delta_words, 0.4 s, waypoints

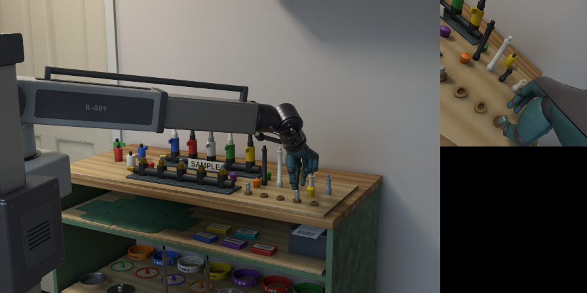R 211 477 1578, 1 100 0, 49 0 87, 23, tips 15 29 122, 24 66 123, 6 67 122, -8 32 78, -19 32 70. Base. Camera 1384, 0 23 97, 100 1 0

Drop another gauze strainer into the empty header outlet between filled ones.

R left 1 down 4 close 1t500501500i500500500m500500500r500500500l500500500 B500500500
